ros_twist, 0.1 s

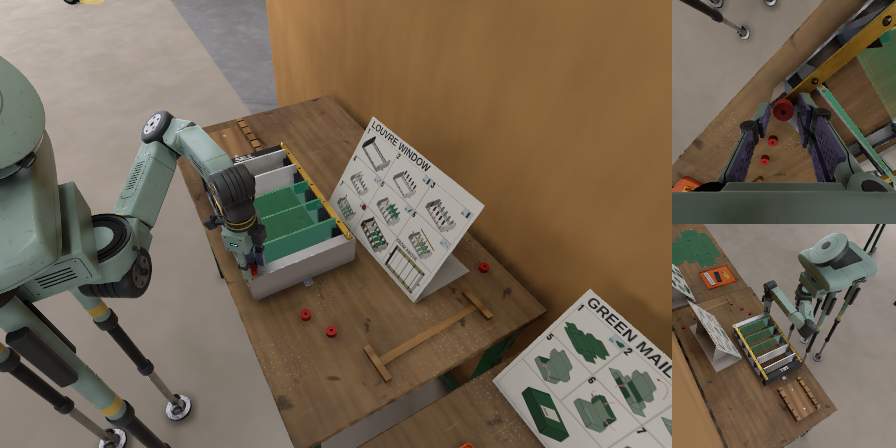R 491 -63 119, 0 0 -100, 68 73 0, 35. Base. Camera 392 -671 871, 32 61 -72, 88 -47 0

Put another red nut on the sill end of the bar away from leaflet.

twist: {linear: {x: 0.000, y: 0.000, z: 0.000}, angular: {x: 0.00, y: 0.00, z: 0.00}}
gripper: {position: 0.038}
cmd_vel: {linear: {x: 0.000, y: 0.000}, angular: {z: 0.00}}
